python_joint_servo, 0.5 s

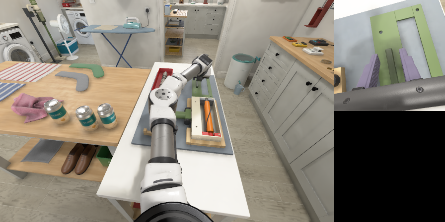R joints -16 94 94 47 108 55 -37, 1069 -94 55, 66 -1 -75, -2 -100 0, 36. Torso joints 616. Base. Camera 252 10 513, 73 9 -68, 12 -99 0
arm.servo_j([-0.275, 1.641, 1.634, 0.817, 1.884, 0.965, -0.654])
arm.gripper.move(0.036)
torso.move(0.616)
base.move(0.000, 0.000, 0.000)

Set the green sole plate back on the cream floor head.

arm.servo_j([-0.285, 1.618, 1.650, 0.840, 1.906, 0.944, -0.681])
